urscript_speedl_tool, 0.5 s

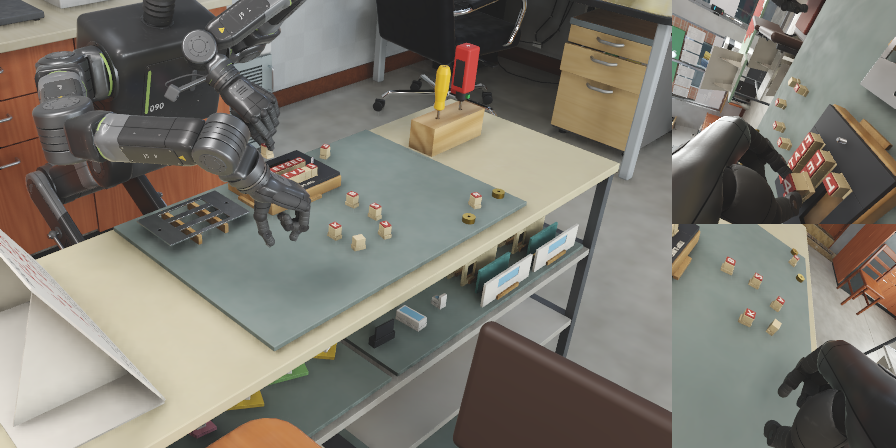R -59 696 1094, 0 100 1, 89 0 45, 14, tips 15 26 124, 15 68 125, 6 43 74, -10 40 66, -21 39 60. L -110 683 1419, 40 90 15, -63 15 76, 6, tips 15 -31 124, 16 -60 125, 7 -45 63, -10 -42 56, -22 -41 51. Base. Camera 793, 2 52 85, 100 -4 0

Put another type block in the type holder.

speedl(in_tool([0.000, 0.000, 0.000, 0.00, 0.00, 0.00]), a=5) # right
rq_move(217) # right
set_thumb([0.000, 0.000, 0.000]) # right
set_index([0.000, 0.000, 0.000]) # right
set_middle([0.000, 0.000, 0.000]) # right
set_ring([0.000, 0.000, 0.000]) # right
set_little([0.000, 0.000, 0.000]) # right
speedl(in_tool([0.016, 0.016, 0.044, -0.05, 0.00, -0.09]), a=5) # left
rq_move(255) # left
set_thumb([0.000, 0.000, 0.000]) # left
set_index([0.000, 0.000, 0.000]) # left
set_middle([0.000, 0.000, 0.000]) # left
set_ring([0.000, 0.000, 0.000]) # left
set_little([0.000, 0.000, 0.000]) # left
set_base([0.000, 0.000, 0.000])
